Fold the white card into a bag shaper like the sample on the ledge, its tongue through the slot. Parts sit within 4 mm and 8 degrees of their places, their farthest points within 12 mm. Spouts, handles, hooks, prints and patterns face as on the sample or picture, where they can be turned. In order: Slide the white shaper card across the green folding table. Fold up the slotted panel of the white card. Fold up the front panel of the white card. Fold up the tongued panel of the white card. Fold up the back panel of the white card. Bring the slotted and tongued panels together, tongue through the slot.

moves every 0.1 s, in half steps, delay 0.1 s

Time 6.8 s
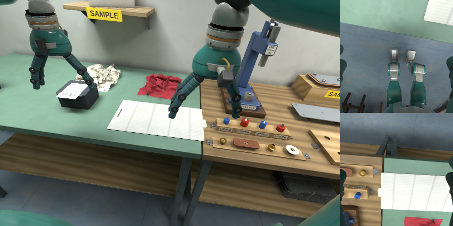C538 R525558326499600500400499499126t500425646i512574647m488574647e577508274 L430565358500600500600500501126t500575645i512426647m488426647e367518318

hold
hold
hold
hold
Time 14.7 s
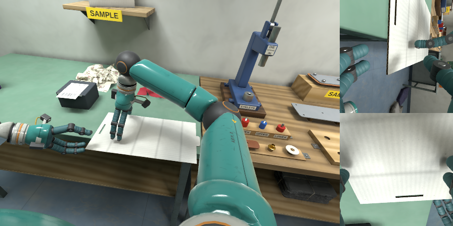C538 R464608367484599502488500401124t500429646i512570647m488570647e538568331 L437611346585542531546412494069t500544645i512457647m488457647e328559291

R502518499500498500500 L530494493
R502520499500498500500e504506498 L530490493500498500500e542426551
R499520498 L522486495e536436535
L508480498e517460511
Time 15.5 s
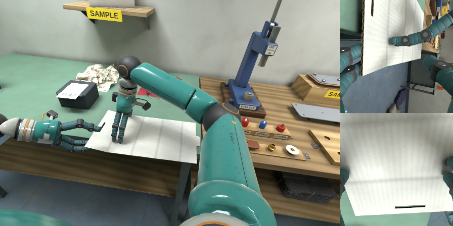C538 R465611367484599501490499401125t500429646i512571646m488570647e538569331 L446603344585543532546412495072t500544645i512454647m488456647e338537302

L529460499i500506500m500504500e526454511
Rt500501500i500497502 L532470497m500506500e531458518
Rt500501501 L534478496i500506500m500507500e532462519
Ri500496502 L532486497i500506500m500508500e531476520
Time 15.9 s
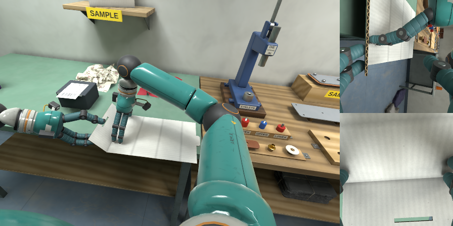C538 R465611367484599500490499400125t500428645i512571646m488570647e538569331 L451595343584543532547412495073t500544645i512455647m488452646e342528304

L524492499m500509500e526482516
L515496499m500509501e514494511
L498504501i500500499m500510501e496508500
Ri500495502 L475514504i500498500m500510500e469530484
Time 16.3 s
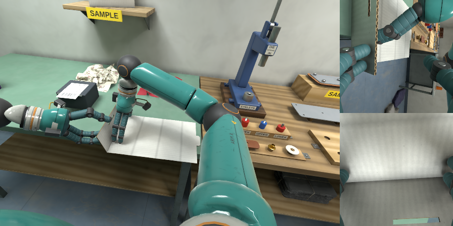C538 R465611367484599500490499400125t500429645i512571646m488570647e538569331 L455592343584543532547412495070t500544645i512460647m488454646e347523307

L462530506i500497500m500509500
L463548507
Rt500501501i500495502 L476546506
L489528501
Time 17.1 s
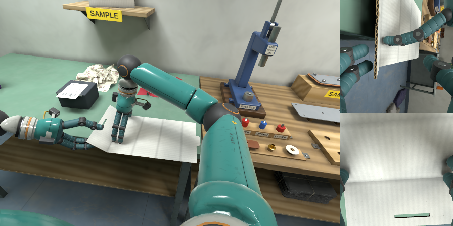C538 R465611366484599500490499400125t500428646i512571646m488570647e538569331 L448602344585543532546412495068t500544646i512458646m488460647e339536304

Ri500494502 L499500503
hold
Ri500493502 L499502503
hold
hold
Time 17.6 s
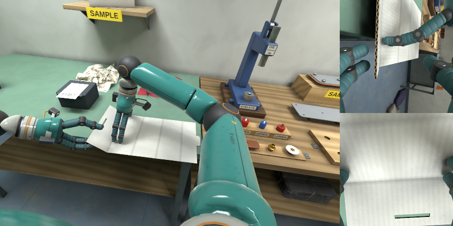C538 R465611367484599500490499400125t500428645i512571646m488570647e538569331 L447602344585543532547412495069t500544646i512458646m488458647e339536303

L501500502
R502516499i500492502
R505500497501500502500 L503504501
R514482497503500505500t500503501i500492503 L507510501
R545474495503500514500t500502501 L515514499
R577480492503500523500t500499500i500503500 L524516494500498500500
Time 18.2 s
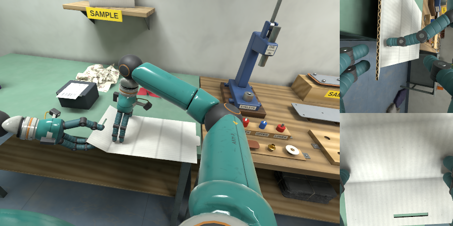C538 R466609366483598500490499400121t500430646i512565648m488570647e540568330 L448603344585543532546412495069t500544646i512458646m488458647e340536305

R592498491502500526500i500505499 L530510493
R587514494501500524500i500505498 L529504496
R555524497500500518500 L520498499
R521528498i500502499 L509494500
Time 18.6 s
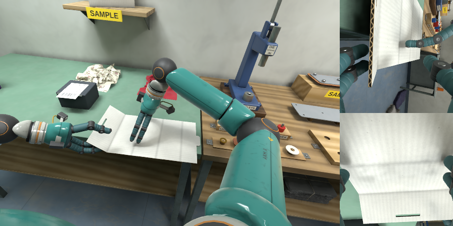C538 R483608364466594502491498400123t500429646i512568648m488570647e561572320 L454605343584543533547412495069t500544646i512458646m488458647e347534311

R504520500 L506478499
L510462497
L523444497
L537434497
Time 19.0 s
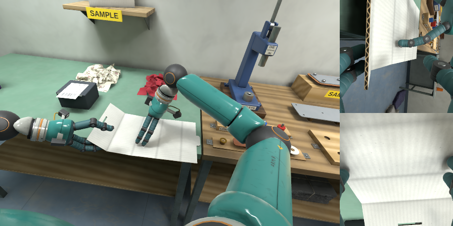C538 R485610365462592501490497401125t500429646i512571646m488570647e564574317 L456600343584543533546412496070t500544646i512457646m488456647e349529311

Ri500499501 L547434496
Ri500498501 L556440496m500506500
L563454495m500507500
L569466494m500508500
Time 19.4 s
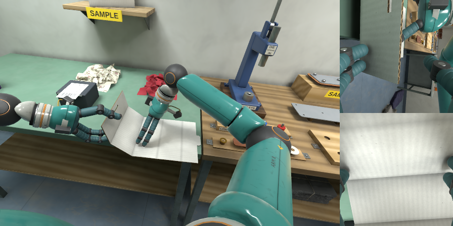C538 R486610364462593501491497400125t500429646i512571646m488570647e564574317 L464587342584543533547412496072t500544646i512457646m488452646e357516311

L565480496m500507500
Ri500497502 L558490495m500506500
L537496497e534496514
Ri500496502 L513498500m500504501e508504507
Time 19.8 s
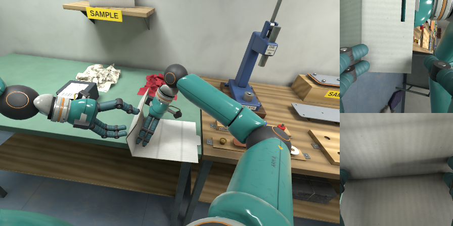C538 R486610364462593501491497400125t500429646i512572646m488570647e564574317 L477582341584543533547412495069t500544645i512457646m488458646e371509314

L477500503m500502501e470512493
L445504506e434522480
Ri500495501 L430512509m500500501
L430520509m500499500
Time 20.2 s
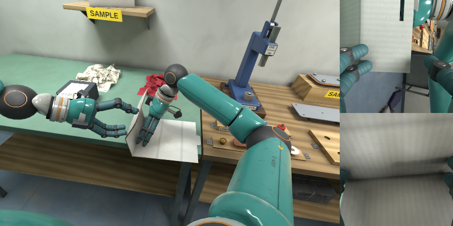C538 R486610364462592501491497400125t500429645i512571647m488570647e564574317 L473582341584543533547412496068t500544646i512457646m488460647e365511313

Rt500501500 L437524508m500499500
R499512498500502500500 L443518507498500501500t500503500i500497500m500496500
R501500497496510505500i500494502 L454484503491492505500t500511500i500489500m500487500
R504488495492520511500 L468454498484484508500t500518500i500481500m500479499
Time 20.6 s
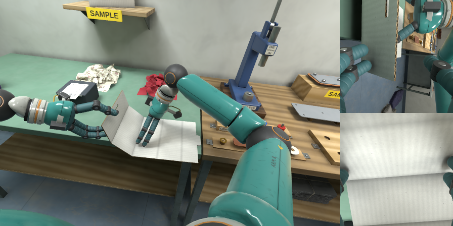C538 R486611364462592500491497400126t500428645i512571646m488570647e564574317 L459586343584543533547412496070t500545646i512457646m488459647e350519307

R507486496491518509500t500502501i500499501 L485456497486486507500i500484500m500482499
Ri500503499 Lt500511500e499482485
hold
R496500502 Le487518502
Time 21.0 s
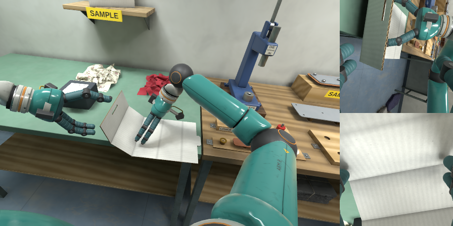C538 R487608363457590500481491402122t500429646i512567648m488570647e566574315 L455579342579549536550414507107t500562646i512439647m488438647e350509299

L502498499t500500499
Lt500499500e487518502
hold
L498502501499500498500e487518502
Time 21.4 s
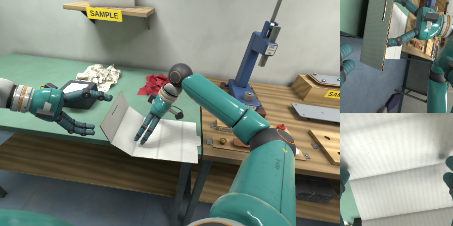C538 R486608364457590500481491402123t500429646i512569647m488570647e566574315 L455579343579550536551414507109t500564645i512438647m488437646e348512299

Le487520502
L500500500e487520502
Le490518503
L501498502
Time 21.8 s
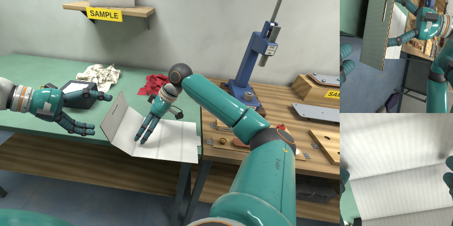C538 R486608364457590500481491402123t500429646i512570647m488570647e566574315 L455579343579549536550414508109t500564646i512438647m488437646e345516300

L501498502502500499500e489520501
Le486528503
Le486528503
Le487524502
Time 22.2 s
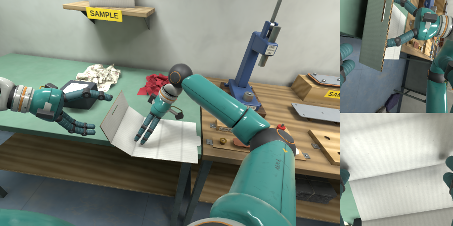C538 R486609364457590500481491402123t500429646i512570647m488570647e566574315 L455579343579549536550414508109t500564646i512438647m488437646e343520300

Le487528502
Le487530502
Le488534504
Le488536504
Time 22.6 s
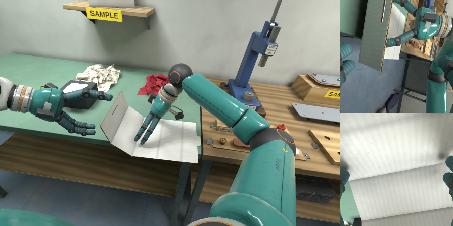C538 R486608364457590500481491402123t500429646i512570647m488570647e566574315 L455579343579549536550414507109t500564646i512438647m488437646e341525301

Le487534502
L498500501e487540502
Le487540502
Le490540503
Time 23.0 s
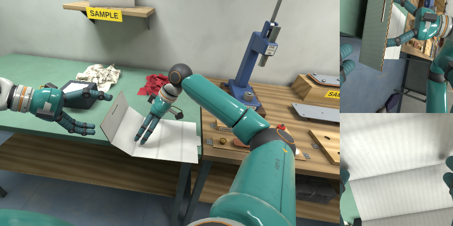C538 R486608364457590500481491402123t500429646i512570647m488570647e566574315 L455579343579549535550414508109t500564646i512438647m488437646e338533302

L501500502e494544505
Le494548505
Ri500499500m500499500 Le494546505
R506488495496508505500t500509500i500491500m500491500 L504482503495494503500e504524512
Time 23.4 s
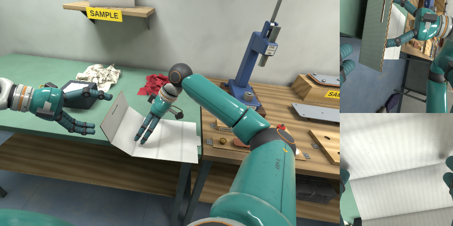C538 R486608364457590500481491402123t500429646i512570647m488570647e566574315 L455579343579549535550414508109t500564646i512438647m488437646e337542302

R518468486490520512500t500512500i500488500m500488500 L509450509485484505500
R531460477486526516500i500489500m500489500 L525438514478480509500
R537460472483528520500t500507500i500489500m500489500e549482459 L544446520477478512500
R539464471483528520500t500505500i500488500m500489500 L559464524477478512500
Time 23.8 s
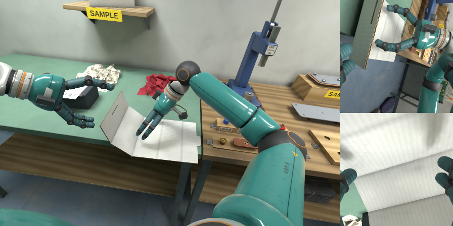C538 R489603361451587500471484406101t500440646i512558647m488559647e571572311 L457571345574556537552417520109t500564646i512438647m488437646e341542307

R541468470482528518500t500505500i500489500m500489500 L569478525476476510500
R542472467482528518500t500506500i500496500m500496500 L573492524476476510500
R544476467482530518500t500507499i500495500m500495500 L573502524476478510500
R546480467484530517500t500509500m500496500 L572510522476478510500
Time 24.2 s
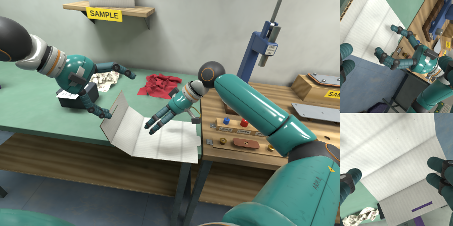C538 R498596355439580501455467417083t500447646i512546647m488547647e582569300 L470566350562568538553427543109t500564646i512438647m488437646e360536321

R548484466484528517500t500499500i500497500m500497500 L572518522477478512500e602478533
R550486466483528520500t500508500i500490499m500490499 L569526521477478512500
R550490466483528520500t500503500i500499500m500499500e536442417 L568530519476476510500
R543494469486524516500e526432424 L559532515479480508500e556496509
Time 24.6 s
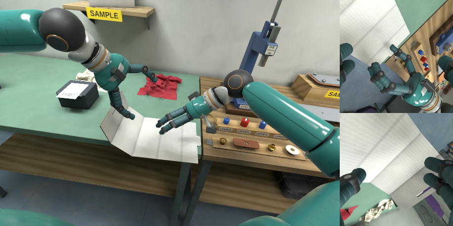C538 R508592347430571507444451434073t500452646i512542647m488542647e592562283 L485570354550580534550442564109t500564646i512438647m488437646e382532329

R535498476488520513500e516440440 L547530512484484508500e572508508
R528502479488516511500i500502500e509468453 L538528512486486507500e563514508
R530502480488516511500 L539526510485486505500
R541508475487522514500e517552442 L544538511481482507500
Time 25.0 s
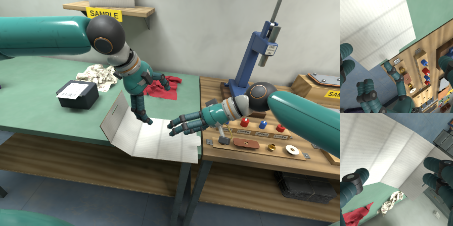C538 R516590342424564512440439449070t500456646i512542647m488543647e596550269 L496577357541587528544454577109t500564646i512438647m488437646e399533331

R549516473484528517500e517578428 L549550513479478511500
R553524473482530518500e511570425 L550558515477478512500
R551530476482530518500e505556426 L547560512476478510500
R542538481484528517500e499548437 L539562511478476509500
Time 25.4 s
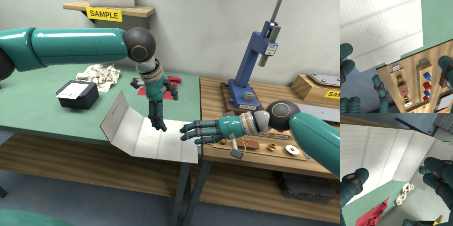C538 R525593337420557520440427468070t500455646i512543647m488543647e599562255 L506587359530593519535470589109t500564646i512438647m488437646e415537330

R532548488484528517500e497542445 L534568510478476509500
R522556495482530518500e494538458 L527572509476478510500
R512554501484528517500e494530467 L521564510479478511500
R501542502485524514500e496516479 L513552507480480510500
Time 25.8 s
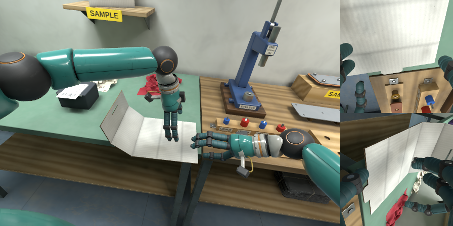C538 R533603334419549531446417491070t500455646i512543647m488543647e598571243 L513601360521598506520489597109t500564646i512438647m488437646e433545326

R496528502488520513500 L506534504486484507500
L501516502493492504500
hold
hold
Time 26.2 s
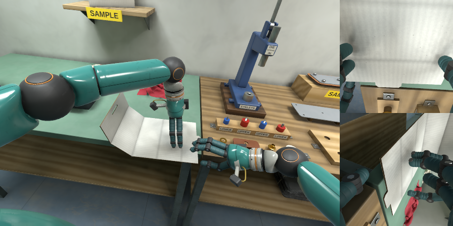C538 R533609335419545539453412504070t500455646i512543647m488543647e597575240 L515609361515599497510501600109t500564646i512438647m488437646e444551320

R500500500
R496500500 L498502501
R481502503 L496510500500498500500
R469500505 L494520501
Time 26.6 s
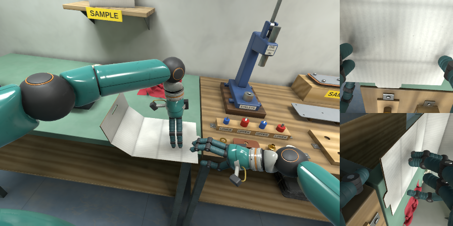C538 R532609335420545539453412504070t500455646i512543647m488543647e597575240 L514609361515599498510501600109t500564646i512438647m488437646e444551320

R466494504 L496524502
R472488503500498500500 L498520501
R487480502 L500520500
R496474502e504480503
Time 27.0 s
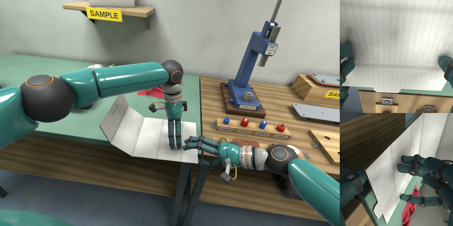C538 R526608335419545538453412504070t500455646i512543647m488543647e598573243 L514611361516599497509502600110t500564646i512437646m488437646e443552321

R492466502t500501500
R486460503t500503499
R479462502 Li500501501
R472470503t500507500
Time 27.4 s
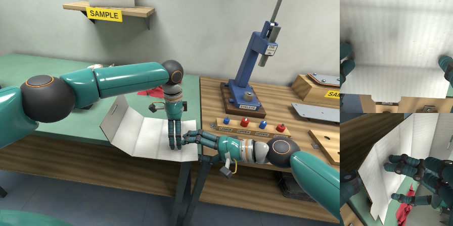C538 R524601336419545538453412504075t500451646i512543647m488543647e599569244 L514611361515599497509502600110t500564646i512436646m488437646e443552320

R469478505t500510500 L500520500i500501502
R467484506t500512500
R469492505t500513500
R475498504t500512500
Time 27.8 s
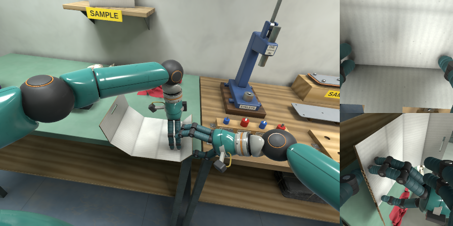C538 R519597336420546538452412504074t500451645i512543647m488543647e599565247 L513611361515599497510502600110t500564646i512436646m488437646e443552320

R483500502t500510500 Li500502501
R498502501
R522506500e499516485
R539516498e497524477
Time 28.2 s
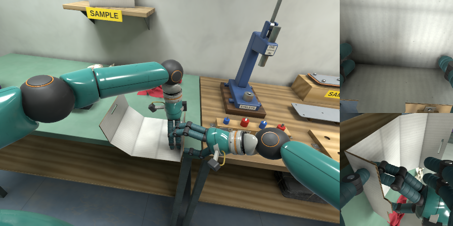C538 R516596336420546538452412504068t500457645i512543647m488543647e599564249 L513611361515599496510502600110t500564646i512437647m488437646e443552320

R538532499t500505500e496530479
R525540501t500503500e497528486
R512526501t500500501e499512494
Rt500496501e499504498
